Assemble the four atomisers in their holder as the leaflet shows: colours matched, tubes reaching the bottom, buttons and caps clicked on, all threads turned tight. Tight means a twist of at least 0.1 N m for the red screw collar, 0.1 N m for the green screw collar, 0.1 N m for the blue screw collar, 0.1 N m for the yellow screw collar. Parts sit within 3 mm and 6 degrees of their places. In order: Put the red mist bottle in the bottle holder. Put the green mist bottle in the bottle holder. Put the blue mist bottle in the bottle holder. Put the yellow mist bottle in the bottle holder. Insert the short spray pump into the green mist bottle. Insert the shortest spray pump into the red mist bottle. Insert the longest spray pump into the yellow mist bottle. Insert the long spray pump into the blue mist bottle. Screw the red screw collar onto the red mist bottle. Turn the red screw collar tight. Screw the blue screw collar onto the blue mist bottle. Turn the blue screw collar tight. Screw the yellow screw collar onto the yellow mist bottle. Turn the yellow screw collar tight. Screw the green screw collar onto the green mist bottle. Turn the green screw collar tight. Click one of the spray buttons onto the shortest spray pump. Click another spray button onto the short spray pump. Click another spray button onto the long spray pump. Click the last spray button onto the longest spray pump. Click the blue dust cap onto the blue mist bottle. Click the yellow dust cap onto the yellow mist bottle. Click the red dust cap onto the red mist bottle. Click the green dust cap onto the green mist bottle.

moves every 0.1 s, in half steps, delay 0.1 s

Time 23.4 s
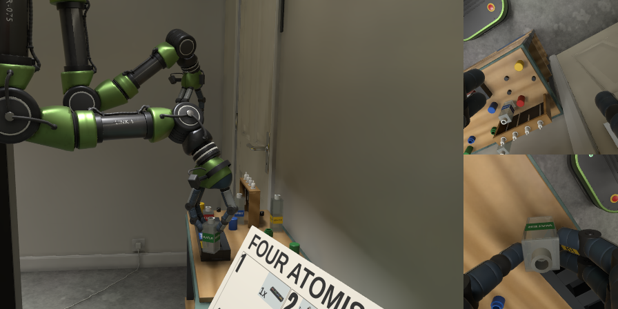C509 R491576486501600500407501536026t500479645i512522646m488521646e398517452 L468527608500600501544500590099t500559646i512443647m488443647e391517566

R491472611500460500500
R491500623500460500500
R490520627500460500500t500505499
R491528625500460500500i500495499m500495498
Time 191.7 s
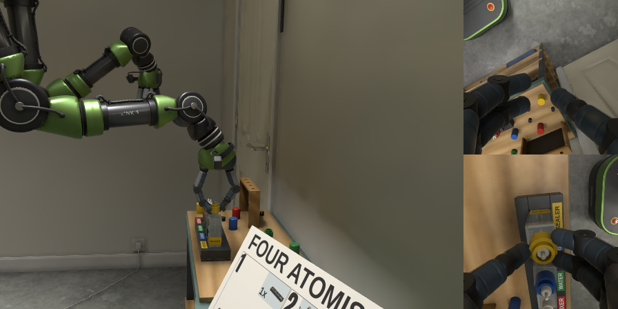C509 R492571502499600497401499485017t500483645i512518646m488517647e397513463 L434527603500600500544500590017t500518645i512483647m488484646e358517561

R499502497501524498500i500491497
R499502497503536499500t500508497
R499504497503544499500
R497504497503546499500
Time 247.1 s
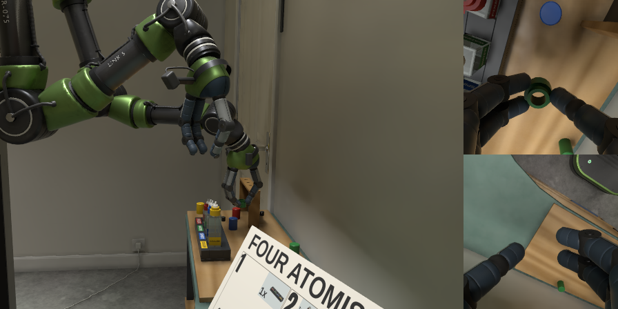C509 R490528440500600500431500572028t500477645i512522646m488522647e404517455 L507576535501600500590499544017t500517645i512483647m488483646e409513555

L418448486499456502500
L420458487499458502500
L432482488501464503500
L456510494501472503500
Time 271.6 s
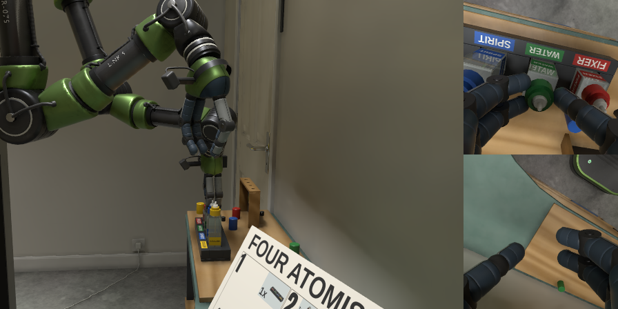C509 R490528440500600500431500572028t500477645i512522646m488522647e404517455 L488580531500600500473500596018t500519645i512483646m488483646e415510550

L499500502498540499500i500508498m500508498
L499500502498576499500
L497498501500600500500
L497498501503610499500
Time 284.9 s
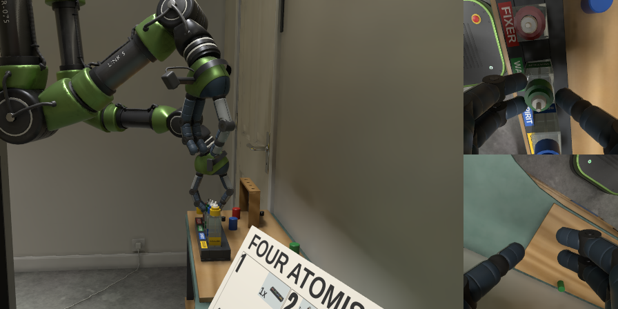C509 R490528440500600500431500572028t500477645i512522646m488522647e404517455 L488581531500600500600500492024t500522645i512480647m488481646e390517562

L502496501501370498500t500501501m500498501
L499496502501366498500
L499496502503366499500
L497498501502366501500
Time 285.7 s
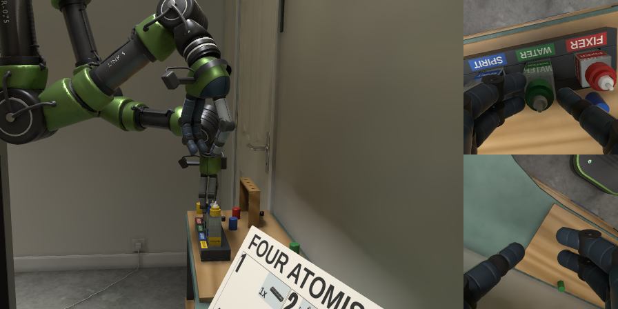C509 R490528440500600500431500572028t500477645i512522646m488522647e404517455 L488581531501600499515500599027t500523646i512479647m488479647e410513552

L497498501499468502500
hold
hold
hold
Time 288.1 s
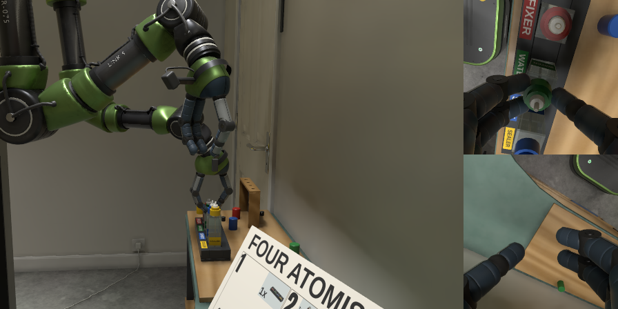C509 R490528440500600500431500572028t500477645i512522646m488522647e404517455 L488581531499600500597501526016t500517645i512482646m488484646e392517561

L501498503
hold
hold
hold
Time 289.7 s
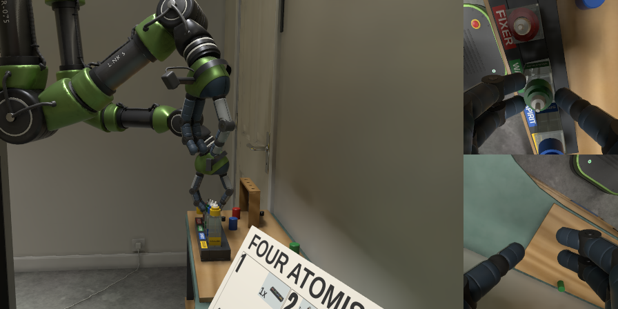C509 R490528440500600500431500572028t500477645i512522646m488522647e404517455 L488581531500600500599500486025t500521646i512479647m488480647e390517562

L497498501500388500500t500501500
L500496500501380498500
L500496500501376498500
L499496502503390499500
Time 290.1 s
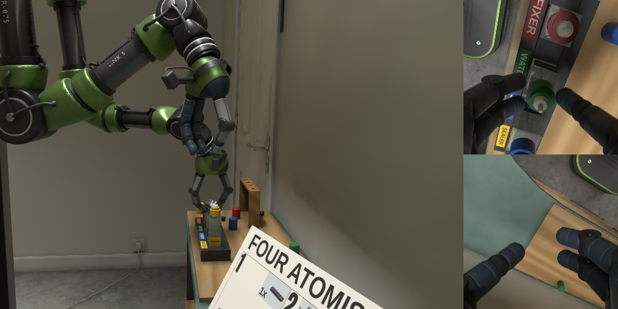C509 R490528440500600500431500572028t500477645i512522646m488522647e404517455 L488581531499600499590501543027t500523646i512479647m488479647e394516560

L499496502503428499500
hold
hold
hold
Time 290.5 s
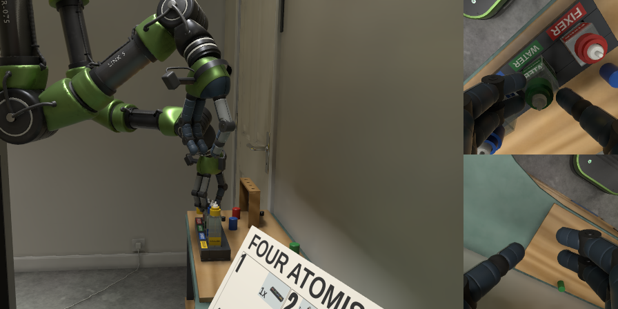C509 R490528440500600500431500572028t500477645i512522646m488522647e404517455 L488580531501600500560500580027t500523646i512479647m488479647e401515556

hold
Lt500497500i500503500m500503500
Lt500495500i500506500m500505500
Lt500495500m500505500
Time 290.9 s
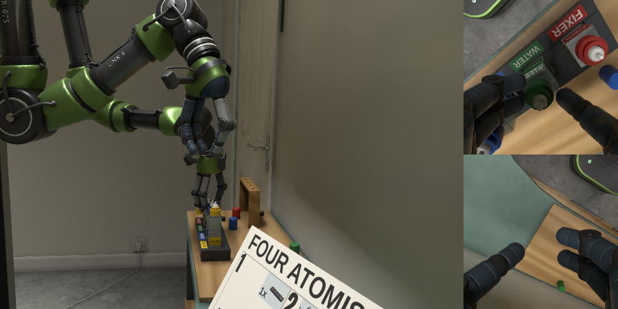C509 R490528440500600500431500572028t500477645i512522646m488522647e404517455 L488580531500600500558499581026t500522646i512479647m488479647e401515556

Lt500497499i500503499m500502499
Lt500494497i500505498m500504498
Lt500490496i500507497m500507497
L497500501500502500500i500508497
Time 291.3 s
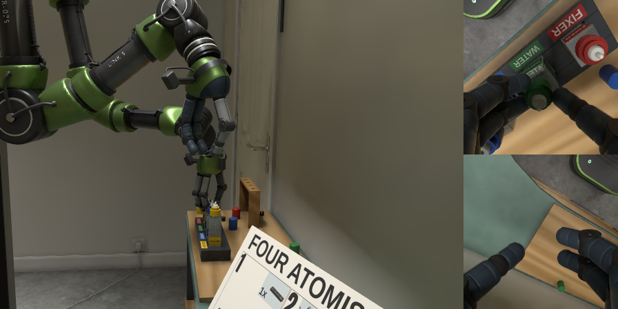C509 R490528440500600500431500572028t500477645i512522646m488522647e404517455 L488580531500600500558500581019t500519645i512483647m488482646e401515556

L497500501500532500500t500491497m500507498
L498500499499572502500
L498500499500606500500
L498498499498620499500
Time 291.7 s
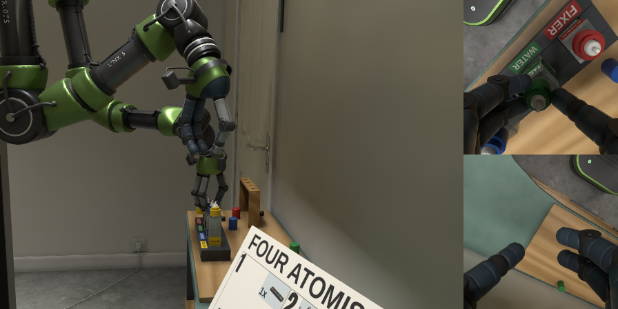C509 R490528440500600500431500572028t500477645i512522646m488522647e404517455 L488581531500600500571500570017t500517645i512483646m488483646e399516557

L497498501499622497500
L499498502499618497500
L502498501499590496500
L502498501499552497500
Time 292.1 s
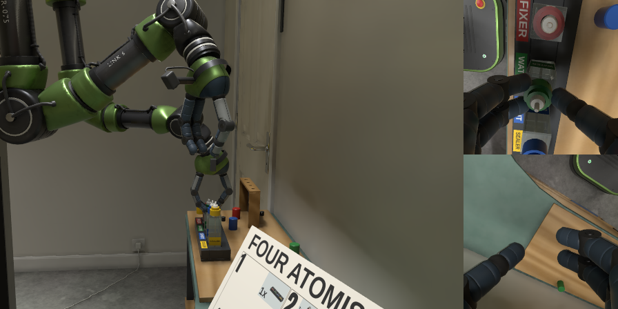C509 R490528440500600500431500572028t500477645i512522646m488522647e404517455 L488581531499600500600501507017t500517645i512483646m488483646e391517561

hold
Lt500495499i500505499m500504499
Lt500494498i500506498m500505499
Lt500492498i500507498
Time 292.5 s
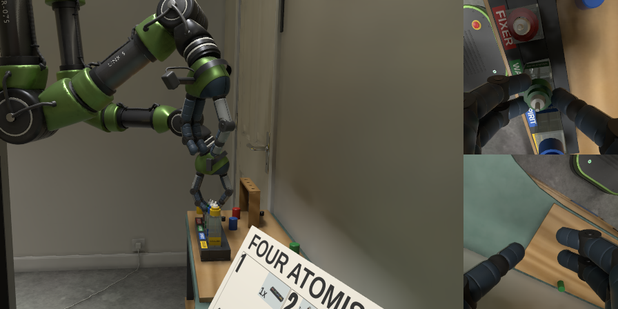C509 R490528440500600500431500572028t500477645i512522646m488522647e404517455 L488580531500600500599500484017t500517645i512483646m488484646e390517562

Lt500495499i500505499m500504499
Lt500499500i500501500m500501500
Lt500501500i500499500m500499500
Lt500502500i500498500m500497500
Lt500503500i500497500m500497500
hold
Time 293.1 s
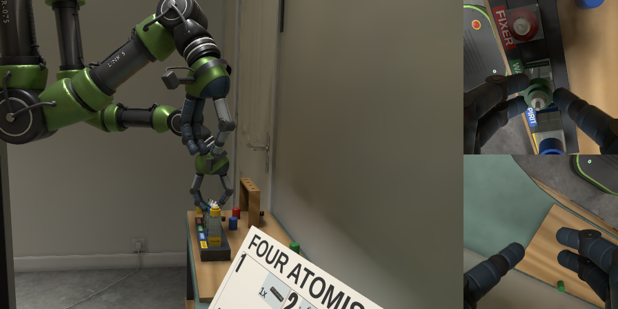C509 R490528440500600500431500572028t500477645i512522646m488522647e404517455 L488580531500600500599500484021t500520645i512481647m488482646e390517562

hold
Li500499500m500499500
L498498499500488500500t500501500i500499500m500499500
L497500501500454500500m500499500
L497500501500418500500m500499500
L497500501500390500500m500499500
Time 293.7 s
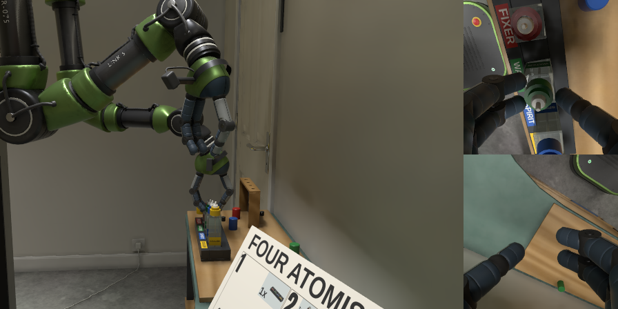C509 R490528440500600500431500572028t500477645i512522646m488522647e404517455 L488580531500600500600500492026t500522645i512479647m488479647e390517562

L500496500501374498500
L500496500501368498500
L499496502503364499500
L499498502503364499500
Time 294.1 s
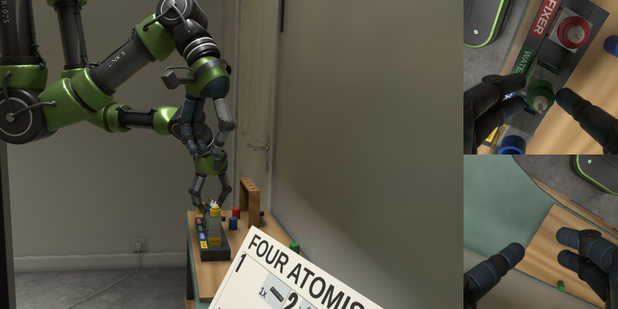C509 R490528440500600500431500572028t500477645i512522646m488522647e404517455 L488581531499600499581501558026t500522645i512479647m488479647e396516558

L497498501502364501500
L497498501502366501500
L497496501501370503500
L497496501501406503500
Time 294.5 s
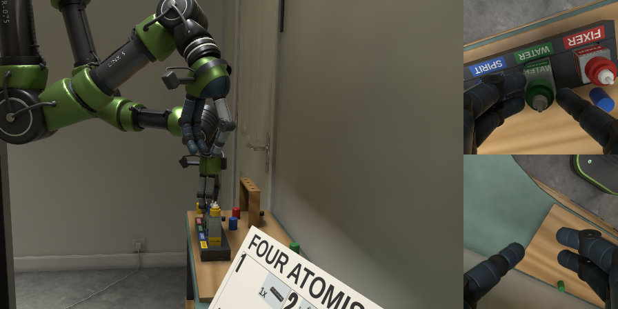C509 R490528440500600500431500572028t500477645i512522646m488522647e404517455 L488581531501600499514501599026t500522645i512479647m488479647e408513552

hold
L496498501499482502500
hold
hold
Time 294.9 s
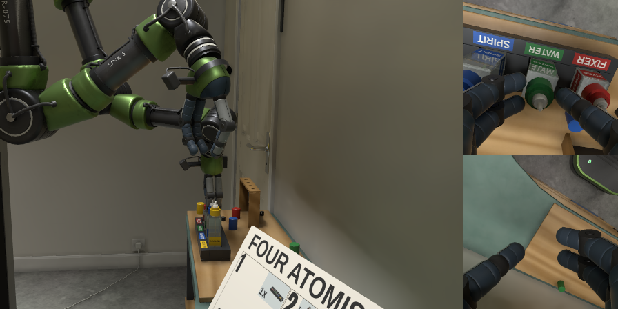C509 R490528440500600500431500572028t500477645i512522646m488522647e404517455 L488580531500600500473500596026t500522645i512479647m488479647e415511550

hold
Lt500495500i500506500m500505500
hold
Lt500495500i500506500m500505500
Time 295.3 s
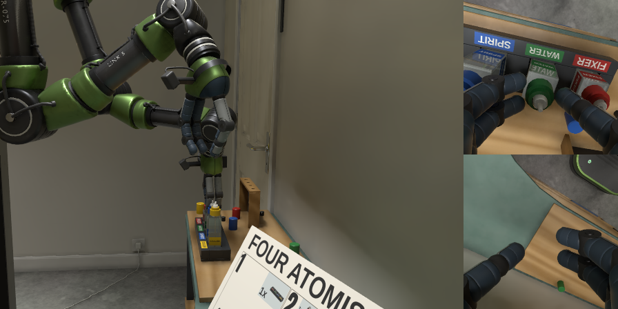C509 R490528440500600500431500572028t500477645i512522646m488522647e404517455 L488580531500600500473500596024t500521645i512480647m488479647e415510550

Lt500499500i500505500m500505500
Lt500492497i500507497m500506498
Lt500482492i500513494m500512495
L497500501500508500500t500478489i500516492m500515493
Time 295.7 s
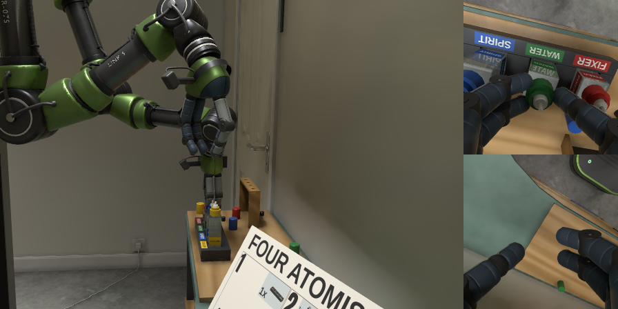C509 R490528440500600500431500572028t500477645i512522646m488522647e404517455 L488580531500600500473500596018t500519646i512484647m488484647e415510550

L497500501500524500500t500480491i500515494
L497498501500536500500t500479490i500517493m500516493
L497498501500540500500t500478489i500518492m500518492
L499498502501540498500
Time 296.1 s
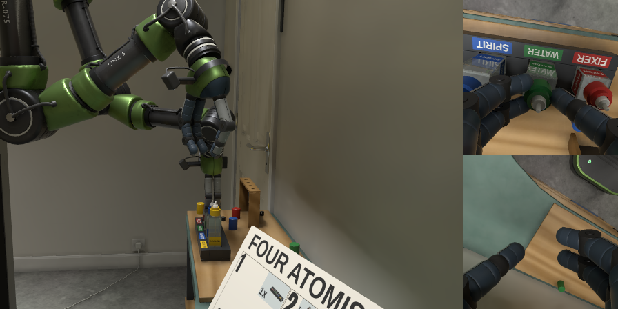C509 R490528440500600500431500572028t500477645i512522646m488522647e404517455 L488581531500600500483500599015t500516644i512485646m488484646e413511550

L499498502501540498500i500519492
L500498500501536498500
L497498501500528500500
L498498499500520500500
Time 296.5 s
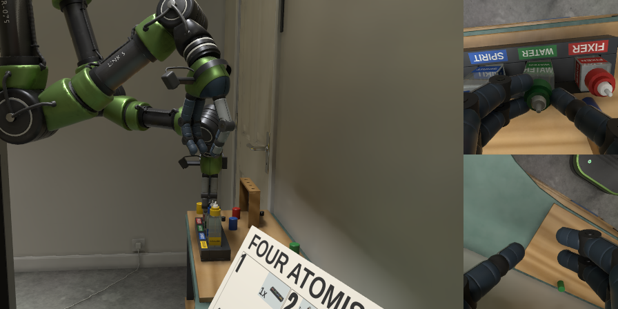C509 R490528440500600500431500572028t500477645i512522646m488522647e404517455 L488581531500600500506500600015t500516644i512485646m488484646e410512551

L497498501500516500500
L497498501501514498500
L497498501501512498500
L497498501500516500500
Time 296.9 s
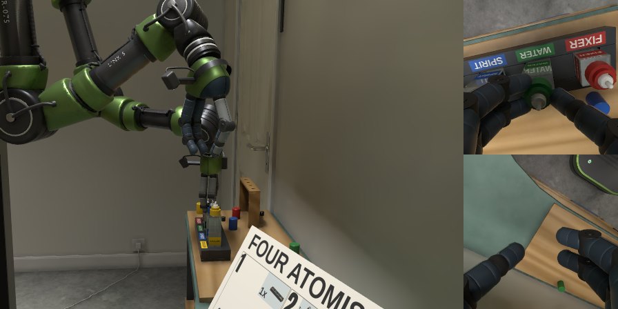C509 R490528440500600500431500572028t500477645i512522646m488522647e404517455 L488581531500600500517500599014t500516644i512484647m488485645e408513552

L497498501500526500500
L497498501500530500500t500478490i500521491m500516494
L497498501500526500500
L497498501500518500500
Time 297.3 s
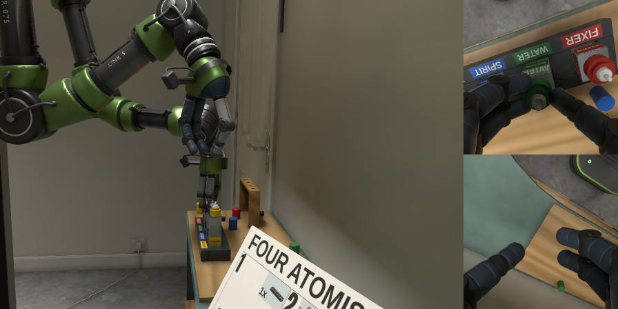C509 R490528440500600500431500572028t500477645i512522646m488522647e404517455 L488580531500600500529500596014t500516644i512483647m488485646e406514553

L497498501500492500500
hold
hold
hold
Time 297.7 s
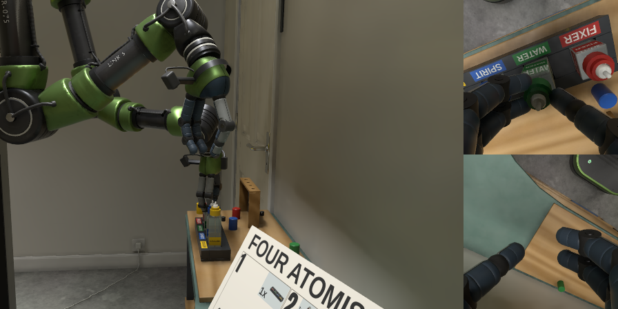C509 R490528440500600500431500572028t500477645i512522646m488522647e404517455 L488580531500600500532500595014t500516644i512483647m488485646e406514553

hold
L497498501500514500500
L497498501500526500500
L497500501500534500500
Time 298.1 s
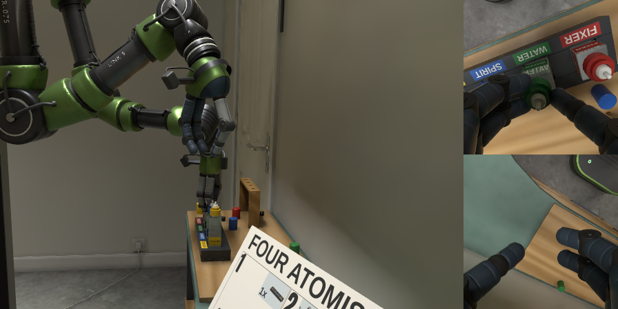C509 R490528440500600500431500572028t500477645i512522646m488522647e404517455 L488580531500600500533500594014t500516644i512483647m488485646e406514553

L497500501501534498500
L497500501501526498500
Li500523490
hold
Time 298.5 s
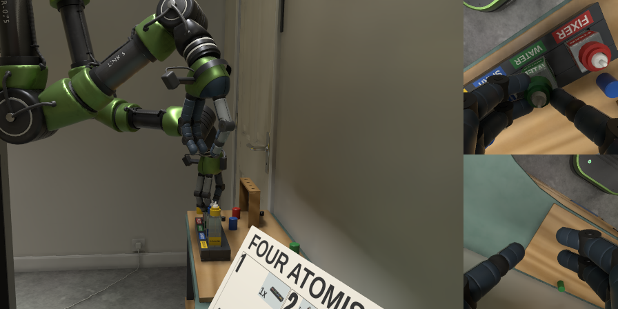C509 R490528440500600500431500572028t500477645i512522646m488522647e404517455 L488580531500600500549500587013t500516644i512483647m488487646e403514554

Lt500480491m500513494
hold
hold
L497500501500512500500
L497500501500524500500
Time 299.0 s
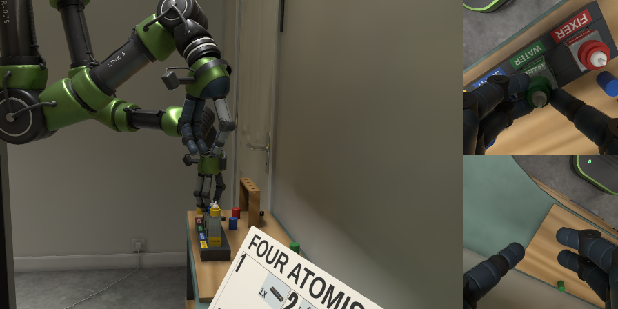C509 R490528440500600500431500572028t500477645i512522646m488522647e404517455 L488580531500600500550499587013t500516644i512483647m488488645e403515555

L497500501500534500500m500512495
L497500501498536499500
L497498501498526499500
hold
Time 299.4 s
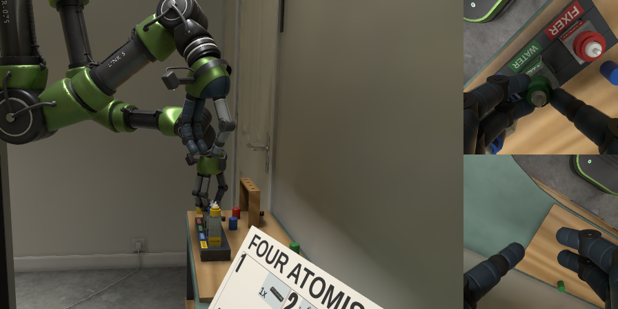C509 R490528440500600500431500572028t500477645i512522646m488522647e404517455 L488580531500600500563500578013t500516644i512483647m488488645e400515556

L497498501500506500500
hold
Li500524489m500510495
hold
Lt500490497i500512496m500505498
Lt500499500i500501500m500500501
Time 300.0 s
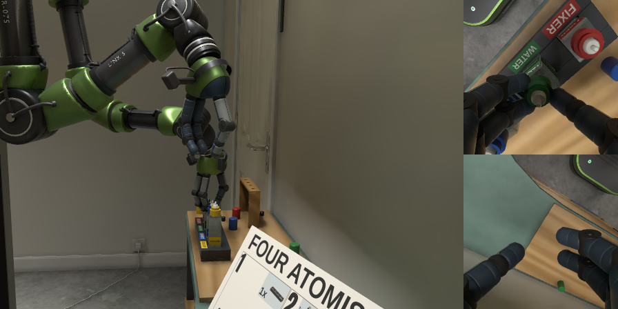C509 R490528440500600500431500572028t500477645i512522646m488522647e404517455 L488580531500600500567500574013t500516644i512482647m488488645e399515556

Lt500501500i500499500m500498500
Lt500502500i500498500m500497500
L497500501t500503500i500498500m500496500
Lt500503500i500498500m500496500
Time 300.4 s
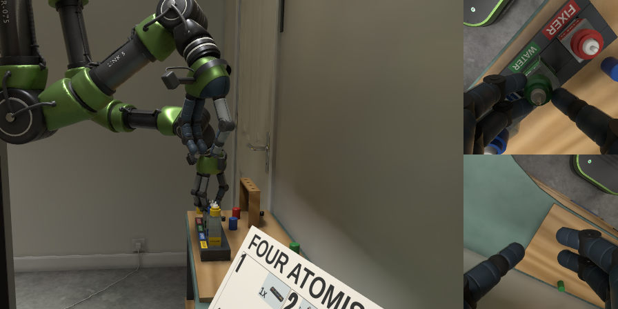C509 R490528440500600500431500572028t500477645i512522646m488522647e404517455 L488580531500600500567500574018t500518644i512479647m488486645e399515557

Lm500497500
Lt500500499
hold
Li500499500m500499500
